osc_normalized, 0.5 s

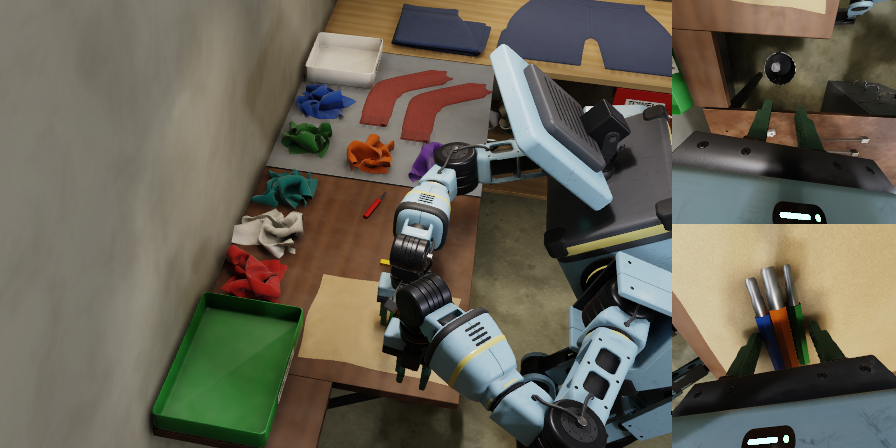R 464 117 16, 1 1 -100, 100 -1 1, 66. L 418 387 171, 0 0 -100, -98 17 0, 32. Base. Camera 399 1349 1387, 13 -74 -67, -98 -20 3

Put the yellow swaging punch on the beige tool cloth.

[0.015, -0.131, 0.290, -0.001, -0.001, 0.070, -0.20, 0.000, 0.000, 0.000, 0.000, 0.000, 0.000, 0.42, 0.000, 0.000, 0.000]
